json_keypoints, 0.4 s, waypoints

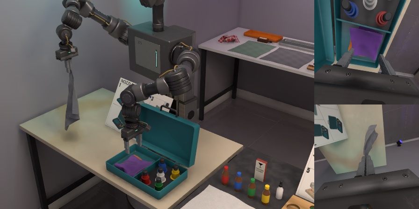R 528 -186 405, -1 0 -100, 99 12 -1, 2. L 501 316 144, 0 0 -100, 99 12 0, 72. Base. Camera 1457 1599 1230, -58 -67 -47, -75 66 -2
{"right": {"points": [528.6, -185.4, 525.4, 516.9, -187.1, 405.5, 538.6, -184.4, 405.3]}, "left": {"points": [501.1, 315.5, 264.1, 547.0, 321.2, 144.1, 455.2, 310.0, 144.1]}, "base": [0.0, 0.0, 0.000]}

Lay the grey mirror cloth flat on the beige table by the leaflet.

{"right": {"points": [524.2, -190.3, 526.2, 514.0, -191.4, 406.2, 533.9, -188.9, 406.2]}, "left": {"points": [498.9, 311.4, 265.9, 545.2, 317.5, 146.1, 453.4, 306.4, 145.7]}, "base": [0.3, 0.0, 0.001]}
